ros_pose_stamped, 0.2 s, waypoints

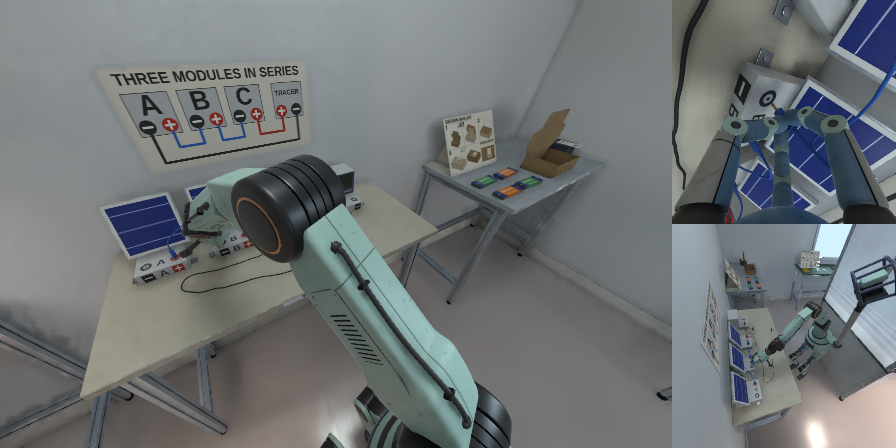R 703 33 949, 68 -19 -71, 67 -22 71, 1, tips 0 -3 140, 10 3 143, -10 2 144. Base. Camera 38 149 1443, 54 -55 -63, -71 -70 0
pose: {position: {x: 0.7032, y: 0.0333, z: 0.9493}, orientation: {x: 0.745, y: 0.547, z: 0.235, w: 0.301}}
gripper: {position: 0.0005}
thumb: {thumb_x: 0.0000, thumb_y: -0.0035, thumb_z: 0.1398}
index: {index_x: 0.0104, index_y: 0.0027, index_z: 0.1434}
middle: {middle_x: -0.0104, middle_y: 0.0020, middle_z: 0.1437}
base: {forward: 0.0000, left: 0.0000, turn_left: 0.000}

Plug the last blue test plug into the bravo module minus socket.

pose: {position: {x: 0.7033, y: 0.0347, z: 0.9413}, orientation: {x: 0.734, y: 0.560, z: 0.232, w: 0.307}}
gripper: {position: 0.0226}
thumb: {thumb_x: 0.0000, thumb_y: 0.0125, thumb_z: 0.1287}
index: {index_x: -0.0193, index_y: -0.0109, index_z: 0.1184}
middle: {middle_x: 0.0202, middle_y: -0.0121, middle_z: 0.1176}
